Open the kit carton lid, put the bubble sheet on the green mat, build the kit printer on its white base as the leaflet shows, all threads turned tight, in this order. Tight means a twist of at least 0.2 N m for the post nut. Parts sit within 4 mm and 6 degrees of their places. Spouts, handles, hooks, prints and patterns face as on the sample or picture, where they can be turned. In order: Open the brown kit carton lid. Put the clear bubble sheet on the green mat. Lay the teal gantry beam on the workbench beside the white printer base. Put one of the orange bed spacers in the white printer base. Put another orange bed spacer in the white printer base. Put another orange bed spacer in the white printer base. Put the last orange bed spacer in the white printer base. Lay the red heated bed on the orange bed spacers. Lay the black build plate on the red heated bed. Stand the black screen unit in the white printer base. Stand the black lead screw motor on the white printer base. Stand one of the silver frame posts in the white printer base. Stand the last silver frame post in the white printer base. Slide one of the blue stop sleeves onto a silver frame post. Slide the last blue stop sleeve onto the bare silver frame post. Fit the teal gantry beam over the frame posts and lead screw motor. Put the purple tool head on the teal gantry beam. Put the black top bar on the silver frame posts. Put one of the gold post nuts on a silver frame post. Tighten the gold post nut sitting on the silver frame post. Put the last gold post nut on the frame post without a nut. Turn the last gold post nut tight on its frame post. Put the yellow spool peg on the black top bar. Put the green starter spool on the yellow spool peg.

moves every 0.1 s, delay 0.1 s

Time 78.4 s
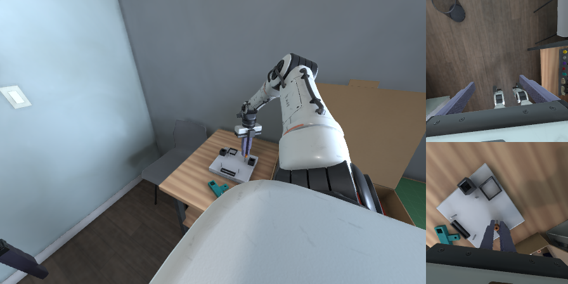C535 R540632403502600492596501528014e546521348 L394606257500600500550500587128e392550182 E440534

R499505501
R499505501
R500506500
R501506499
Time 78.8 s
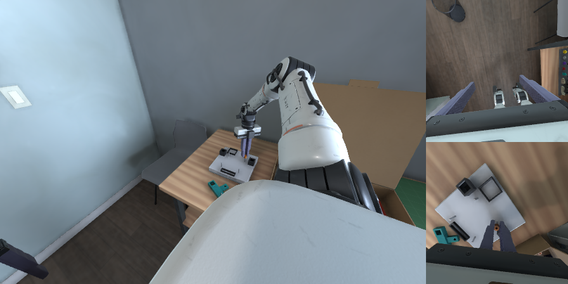C535 R540634403502600492596500528014e546522348 L394606257500600500550500587128e392550182 E440534

R500506500
R499506500
R500505500
R500505500e496501501
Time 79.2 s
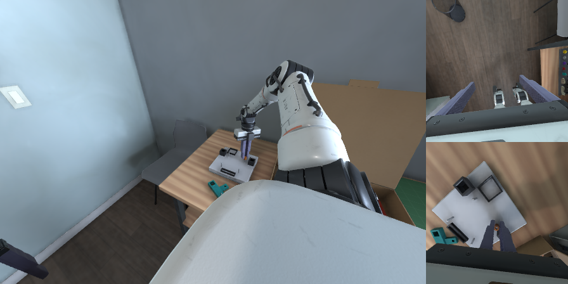C535 R540637403502600492596500528014e546524349 L394606257500600500550500587128e392550182 E440534

R500505500e495502502
R500505501e497503501
R500506501e500504500
R500506500e501505501
